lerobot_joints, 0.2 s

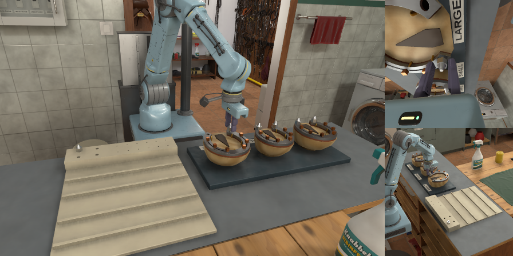R joints -9 20 19 113 -22 58 -77, 451 183 122, -2 1 -100, -100 -6 2, 28. Torso joints 437. Base. Camera 1159 -196 486, -85 30 -44, 31 95 3
{"j1.pos": -9.3, "j2.pos": 19.6, "j3.pos": 19.1, "j4.pos": 112.9, "j5.pos": -22.1, "j6.pos": 57.7, "j7.pos": -77.1, "grip.pos": 39, "t1.pos": 437.5, "forward.pos": 0.0, "left.pos": 0.0, "turn_left.pos": 0.0}

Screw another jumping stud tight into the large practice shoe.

{"j1.pos": -4.7, "j2.pos": 20.1, "j3.pos": 23.8, "j4.pos": 112.9, "j5.pos": -24.2, "j6.pos": 58.1, "j7.pos": -102.3, "grip.pos": 39, "t1.pos": 437.4, "forward.pos": 0.0, "left.pos": -0.2, "turn_left.pos": 0.0}
